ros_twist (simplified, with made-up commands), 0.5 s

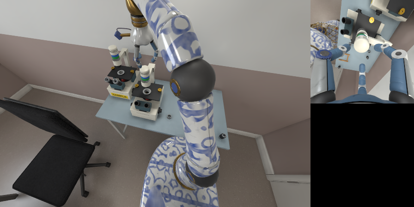R 449 303 421, 5 0 -100, 97 -25 5, 66, tips 0 -41 147, 35 21 146, -36 21 146. Base. Camera 10 165 717, 55 11 -83, 19 -98 0

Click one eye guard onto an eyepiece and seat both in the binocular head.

twist: {linear: {x: 0.091, y: -0.116, z: -0.058}, angular: {x: 0.02, y: 0.03, z: -0.56}}
gripper: {position: 0.056}
thumb: {thumb_x: 0.000, thumb_y: 0.012, thumb_z: 0.000}
index: {index_x: -0.008, index_y: -0.006, index_z: 0.000}
middle: {middle_x: 0.009, middle_y: -0.004, middle_z: 0.001}
cmd_vel: {linear: {x: 0.000, y: 0.000}, angular: {z: 0.000}}
